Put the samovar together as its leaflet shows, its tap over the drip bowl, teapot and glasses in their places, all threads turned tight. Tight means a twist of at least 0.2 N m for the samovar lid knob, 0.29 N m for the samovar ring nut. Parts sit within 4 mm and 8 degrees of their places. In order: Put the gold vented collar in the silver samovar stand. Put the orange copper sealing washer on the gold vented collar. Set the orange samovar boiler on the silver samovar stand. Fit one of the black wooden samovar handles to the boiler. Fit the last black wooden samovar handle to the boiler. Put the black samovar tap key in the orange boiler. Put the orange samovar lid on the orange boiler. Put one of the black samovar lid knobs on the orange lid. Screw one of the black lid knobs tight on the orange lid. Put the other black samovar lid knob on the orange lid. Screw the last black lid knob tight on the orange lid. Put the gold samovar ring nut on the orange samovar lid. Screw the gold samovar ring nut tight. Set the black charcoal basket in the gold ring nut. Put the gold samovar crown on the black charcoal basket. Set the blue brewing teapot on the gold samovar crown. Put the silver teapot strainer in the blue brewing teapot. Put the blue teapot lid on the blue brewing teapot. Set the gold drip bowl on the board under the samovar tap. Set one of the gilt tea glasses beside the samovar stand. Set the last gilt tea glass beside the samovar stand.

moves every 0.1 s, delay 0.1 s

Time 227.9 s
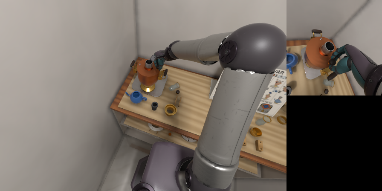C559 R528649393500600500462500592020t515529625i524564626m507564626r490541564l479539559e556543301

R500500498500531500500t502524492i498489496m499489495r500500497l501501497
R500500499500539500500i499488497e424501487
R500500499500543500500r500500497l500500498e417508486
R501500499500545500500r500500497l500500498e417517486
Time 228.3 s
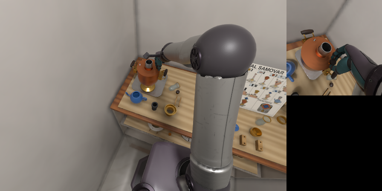C559 R528650393499600499495501600019t514530624i524564625m506564625r490541561l479540555e541542298

R501500499500550499500
R501499499501555499500r500501497l500501498e415539490
R500499499501559498500
R500499499501561498500
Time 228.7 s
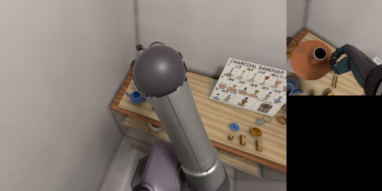C559 R528650393498600499551501586018t513530624i525563625m506564625r490541558l479540553e514549293

R501499499500561499500t505523492r499501499l500501498
R501499499500559499500
R501499499500544499500
Ri497489496r500501499
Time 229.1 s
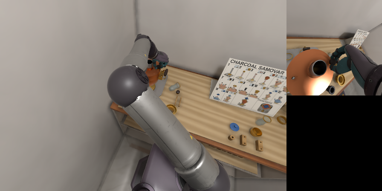C559 R528649393499600501594500535018t514530624i525563626m506563625r490542557l478541551e498565296

R501499498
hold
R501499498
hold
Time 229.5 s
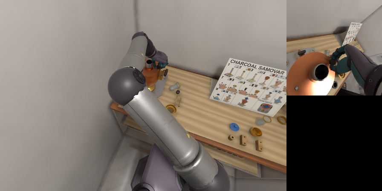C559 R528650393500600501598500521018t514530624i524564625m506563625r490543556l478541551e496570299

Rt503513496i499493498m500494498
Rt500501500i500499500m500499500
R501499499500491500500t500498500i500502500m500502500
R501499499500473500500t500497500i500504500m500504500
R501499499500455500500t500497500i500505500m500505500
R501499498500445500500i500503500
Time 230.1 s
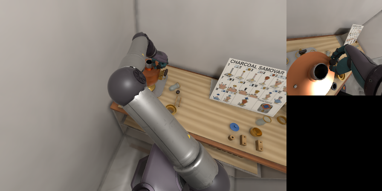C559 R528650393500600500595500531024t514527625i524565625m506565625r490543556l478541551e497568298

R500499497500441500500t500498500m500501500
R500500498500440500500
R500499498501441501500r500498503l501498502
R500498498501446501500t501500500r500498506l500498505
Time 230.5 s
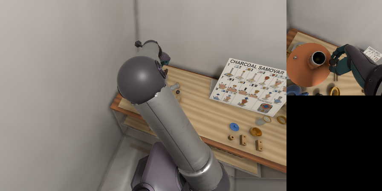C559 R528650393500600499556501583029t514524625i524568625m506568625r490543556l478541551e508553293

R500497498502450501500m501501500r500499505e585473512
R499496499502454501500r500500503
R500496500501455501500r500500502l501500502e585494514
R500496500501458501500r500500502l501500502e580502514
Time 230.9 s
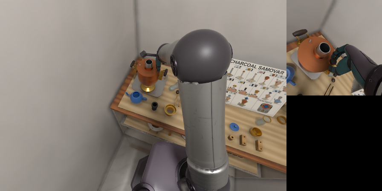C559 R528651393500600499500501600029t515524625i524568625m506569625r490541561l478539555e535542297

R501495500502469501500r500500502e557505510
Rt500501500r500500502l500500502
R500497499501493501500r500500502l500500502
Rr500500502
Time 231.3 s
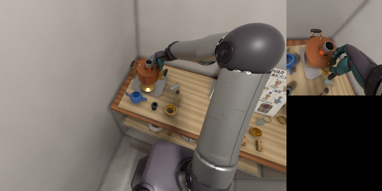C559 R528650393501600500462500593029t515524625i524568625m507569625r490541564l479539558e555543300

hold
Rr500499501
Rt500506500i499495500m500495500
hold
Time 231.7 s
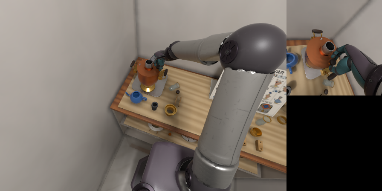C559 R528650393500600500460500592029t515525625i524568625m507569625r490541566l479539559e557543301

R500499499500501500500t500506500i500495500m500495500
Rt500502499i500499499m500499499
R501499499500501500500t501510497i499496499m499496498r500500499
Rt502518494i499492498m499492497r500500497l500500498
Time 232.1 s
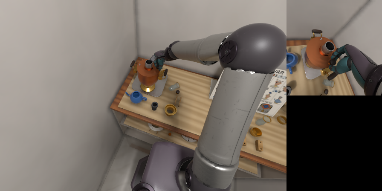C559 R528649393500600500461500592022t515528625i524565626m507566626r490540566l479539559e556543301

R501499498500507500500t502523492i498489497m499490496l501500497
R501500498500520500500r500500497e464496494
R500500498500532500500r500500497l501501498e439497490
R500500499500540500500r500500497l501501498e423502487
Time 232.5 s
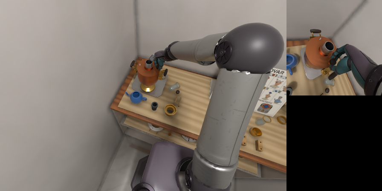C559 R528650393500600500469500595019t515530624i524564625m506564625r490540563l479539557e552542300

R500499499500544500500r500500497l500500498e417509486
R501499499500546500500t503521493r500500497l500500498
R501499499500550499500
R501499499501555499500i499489497r500501498l500501498e414541490
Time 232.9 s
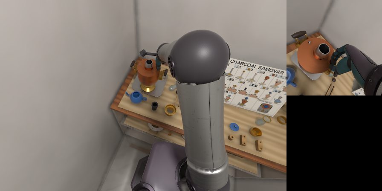C559 R528650393499600499516501599019t514530624i523564625m506565625r490540560l479540554e527544295

R501498499501559498500
R501498499501561498500
R501499499500561499500r499501498l500501499
R500499499500558499500
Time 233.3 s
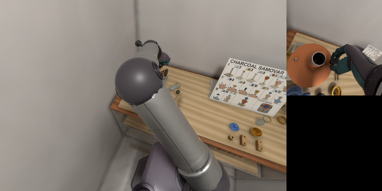C559 R528650393499600500573501569019t515530624i524564625m506564625r490541558l479541552e502558293

R500499498499541499500
R501499498499523499500i498489496r500502499l500500499
hold
hold
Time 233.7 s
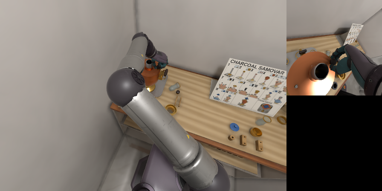C559 R528650393500600501597500523019t514530624i524564625m506564625r490542556l478542551e496571299

hold
hold
R501498498500499500500t501511497i499494498m500495498
R502497499500496500500t500499500i500499500m500499500
R502497499500480500500t500498500i500502500m500502500
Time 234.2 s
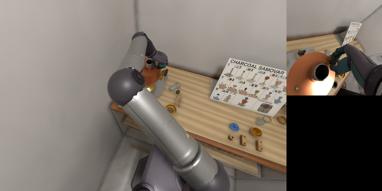C559 R528650393500600500598500521019t514530624i524564625m506564625r490543556l478541551e496571299

R502498499500462501500t500497500i500504500m500504500
R501499498500448501500i500504500m500504500
R500499498500442500500m500501500
R500500498501440500500
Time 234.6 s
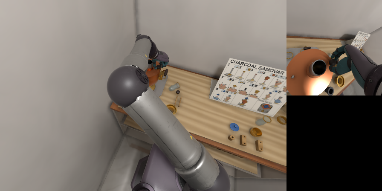C559 R529649393499600499585501553027t515525625i525567625m506568625r490543556l478541551e499563295

R499500498501440500500
R499499498501444500500
R499498499502448501500t500499500r500499501l500500501e585469511
R499497499502452501500m500501500r500498504l500499504
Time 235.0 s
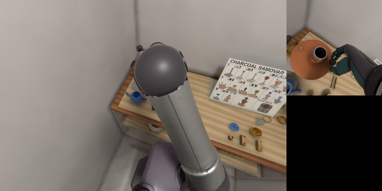C559 R528650393500600498533501594027t515526624i525568625m506567625r490543556l478541551e518547294

R500497499502455501500i499501500l501497504e587489514
R500496500501456501500r500499507l501498505e585498515
R500495500501464501500m501501501r500499505l500500503e569504512
R500495500501477501500r500499504l500500503e545505508
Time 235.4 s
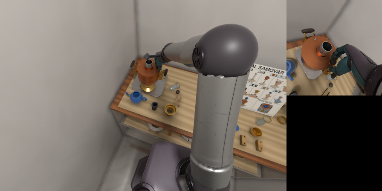C559 R528650393501600499480501598028t515525624i524569625m506568625r490541560l478539555e546542299

Rr500500502l500500503e522503503
Rr500500502
R500499499r500500502
Rl501500501
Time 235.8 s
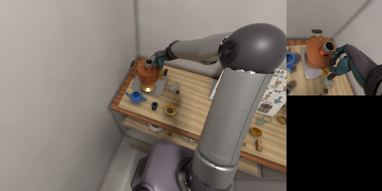C559 R528649393501600500461500592029t515525624i524569625m507569626r490540565l478539559e556543301

hold
hold
Rt500505500i500495500m500494500
hold
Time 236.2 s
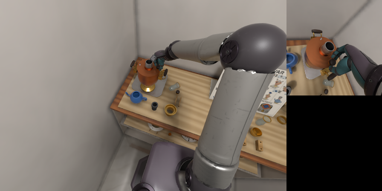C559 R528649393500600500461500592029t515525624i524569625m507569626r490540566l479539560e557543301

Rt500505500i500495500m500494500
R500499499500501500500t501500500i500495500m500499499
Rt501505498i500498499m499496498
R500499498500504500500t501514496i499495498m499493497r500500498l500500498
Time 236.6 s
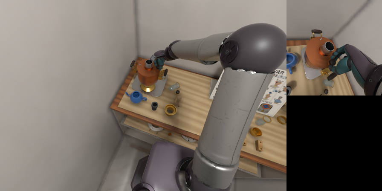C559 R528649393500600500461500592022t515527625i524564626m507565626r490540566l479539560e557543301

R501500498500515500500t502522493i498492497m499490496r500500497
R501500498500528500500t502522493i498491497m500489496l501500497e449496491
R500500498500537500500r500500497l501501497
R500499499501542500500r500500497e420505486
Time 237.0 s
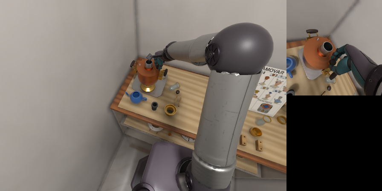C559 R528650393500600499480501598019t514529624i523564625m506563625r490540563l479539557e549542300

R500499499501544500500l500500498e418513486
R501499499500548499500r500500497l500500498
R501499499500553499500
R501499499500558499500t504520494r500501497l500501498
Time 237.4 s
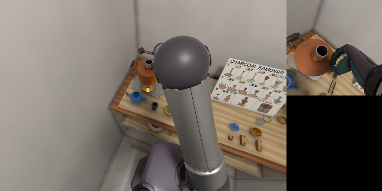C559 R528650393499600499531501595019t514529624i523564625m507563625r490540560l479540554e523545295

R500498499501561499500
R500498499501561498500
R500499499500561499500t503521493r500501498l500501498
R500499499500549499500
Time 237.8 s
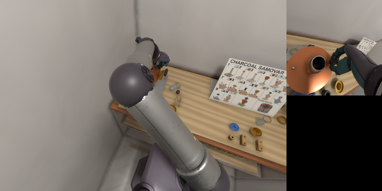C559 R528650393499600500585501553019t514529624i523564625m507563625r490541558l479541553e500560294

R501499498500530499500
R501499498r499501499
hold
Rt503514496i499494498m499493497r499502499
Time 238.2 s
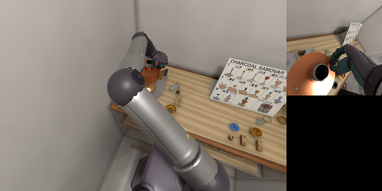C559 R528650393500600501598500521019t514529624i523564625m507563625r490542556l478541551e496571299

hold
Rt502510498i499496499m500495498r500501500
Rt500503500i500498500m500498500r500499500
R501498499500495500500t500499500i500501500m501501500
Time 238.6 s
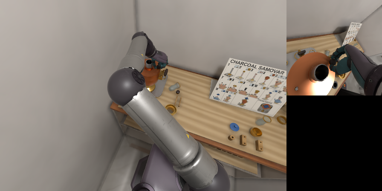C559 R528650393500600501598500521020t514529624i523564625m506564625r490543556l478542551e496571299

R501499499500478500500t500497500i500503500m500503500
R500499499500460500500i500504500m500504500
R501499498500447500500i500502500
R501499497500442500500t500499500
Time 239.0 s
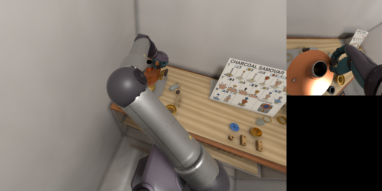C559 R528650393500600500588500547027t514525624i524567625m506567626r490542556l478542551e497566296

R500500497500440500500
R500501498500440500500
R500500498501444501500m500501500r500499504l500499501
R500498498501449501500i500501500l501498505e587469512
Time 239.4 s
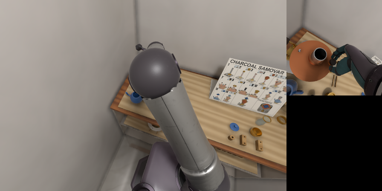C559 R528650393500600498538501592028t514525624i524567625m506568626r490542556l478541551e512550293

R500496498502453501500r500499508l500499504e587480513
R499496499502455501500t501500500m500500499l500499503e585490514
R500496500501456501500l500500502e584499514
R500495500501465501500r500500502e566504511
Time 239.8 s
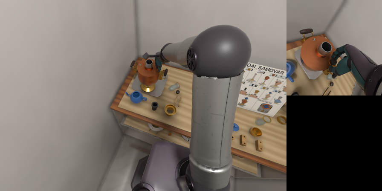C559 R528651393501600499485501599029t515525624i524568625m506569625r490541564l478540555e540542298

R501496500501479501500r500500502l501500502
R500497499
Rl500500502
Rl500500502
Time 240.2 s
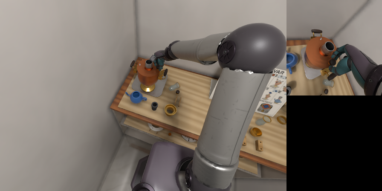C559 R527649393501600500461500592029t515525624i524568625m506568625r490541566l479540557e555543301

hold
Rt500505500i500496500m500496500
hold
Rt500505500i500496500m500496500
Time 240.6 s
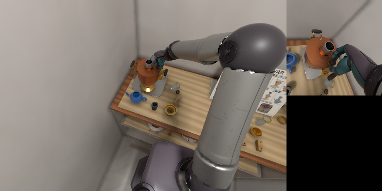C559 R528649393500600500461500592025t515527624i524567625m506567625r490541566l478540559e556543301

Rt500499500i500496500m500496500
R500499499500501500500t500502499i500499500m500499500
Rt501511497i499497499m500497498r500500499l501500499
R501499498500504500500t502520494i499494498m500494497r500500497l501500497
R501500498500516500500t502523493i499491497m500491496e473496495
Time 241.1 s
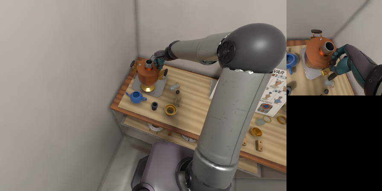C559 R528650393500600500462500592021t515528624i523564625m506565625r490541566l479540559e556543301

R501500498500529500500r500500497
R500500499500538500500i499490497r500500497l500500498e426499487
R500499499500542500500i498491497l500500498e418507486
R501499499501544500500m499490496r500500497l500501498e418515486
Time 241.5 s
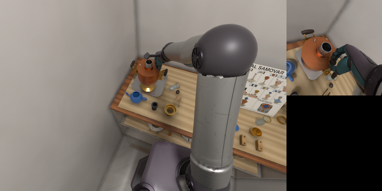C559 R528650393499600499493501600019t514530624i524563625m507565625r490540562l479540555e542542298

R501499499501549499500t504520493r500500497l501501498
R501499499501554499500e414538489
R501498499500559498500r500501497l500501498
R501498499500561498500
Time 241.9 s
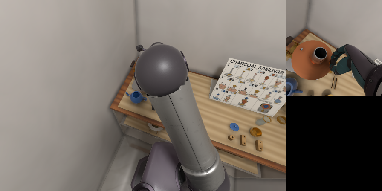C559 R528650393498600500548501588019t515530624i523564625m506564624r490540559l479541553e515548294

R501498499500561499500
R500499499500560499500
R501499498500547499500r500501499l500501499
R501499498500528499500
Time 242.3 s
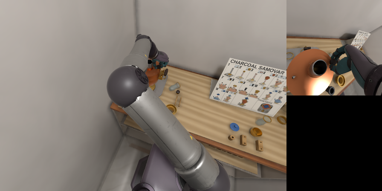C559 R528650393499600501593501537019t515530624i523564625m506564624r490541557l478541552e498565296

hold
hold
hold
Rt502518494m500491497r500501499
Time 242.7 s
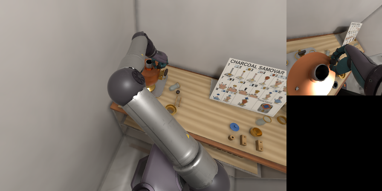C559 R528650393500600501598500521019t515530624i523564625m506564624r490542556l478542551e496571299

R501498498500496500500t501508498i499496499m500496499
R501498499500480500500t500499500i500501500m500501500r500499500
R501498499500462500500t500498500i500503500m500503500r500499501
R501499498500448500500t500498500i500503500m500503500
R501499498500442500500
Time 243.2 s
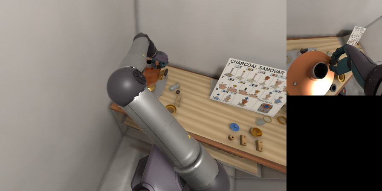C559 R528649393500600500592500539023t516527624i523565625m506566625r490542556l478542551e497567296

R500500498500440500500i500501500
R500500498501440500500
R500500498501444500500
R500498498501449500500t500499500r500500501l500499501e585468512
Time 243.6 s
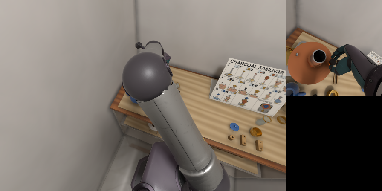C559 R528650393500600499548501588026t516526624i523567625m506567625r490542557l478542551e512551293

R499497499501453501500i500501500r500499502l501498503e586479514
R499496499501455501500e586489514
R500496500502455501500r500500502e585498515
R500495500502463501500r500500502l500500502
